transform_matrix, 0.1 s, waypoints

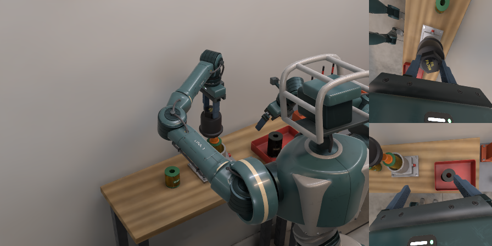R 451 -107 220, 44 13 -89, 30 -95 0, 110. L 529 93 275, 1 0 -100, 99 15 1, 46. Base. Camera -859 783 1404, 73 -31 -61, -41 -91 -3
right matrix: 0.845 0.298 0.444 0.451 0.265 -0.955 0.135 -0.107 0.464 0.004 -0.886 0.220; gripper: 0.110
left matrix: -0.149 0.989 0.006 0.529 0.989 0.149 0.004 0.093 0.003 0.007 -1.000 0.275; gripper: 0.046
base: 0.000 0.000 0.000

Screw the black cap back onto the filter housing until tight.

left matrix: -0.128 0.992 0.006 0.531 0.992 0.128 0.004 0.082 0.003 0.007 -1.000 0.260; gripper: 0.036
